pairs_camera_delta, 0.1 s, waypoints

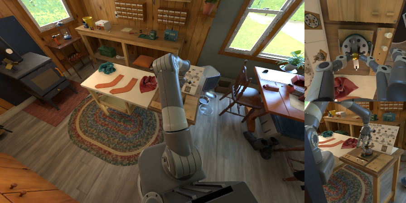R 241 -104 1037, 0 61 79, -39 73 -56, 24, tips 0 -24 175, 30 105 171, 0 23 178, -30 105 171. Base. Camera 895, 0 -61 -79

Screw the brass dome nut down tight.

position x=+0 y=+0 z=+0 rotation rx=+0.0 ry=-13.2 rz=-17.2 grip=+2 thumb thumb_x=+0 thumb_y=-2 thumb_z=+0 index index_x=+0 index_y=+17 index_z=-11 middle middle_x=+0 middle_y=+0 middle_z=+0 ring ring_x=+0 ring_y=+18 ring_z=-12 | base forward=+1 left=+0 turn_left=+0.0
